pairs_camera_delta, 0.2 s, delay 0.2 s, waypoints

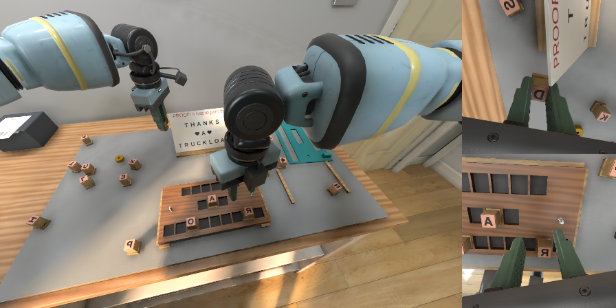R 23 78 363, -1 68 73, 89 -32 31, 34. L -212 -98 520, -1 68 73, -12 73 -68, 17. Base. Head 0 47. Camera 1222, 0 -68 -73

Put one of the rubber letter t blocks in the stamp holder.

R: position x=-18 y=-24 z=+22 rotation rx=+0.0 ry=-11.9 rz=-12.8 | L: position x=+2 y=+37 z=-36 rotation rx=-0.5 ry=-11.6 rz=-12.9 grip=-17 | base forward=+0 left=+0 turn_left=+0.0 | head pan=-0.1 tilt=+0.0
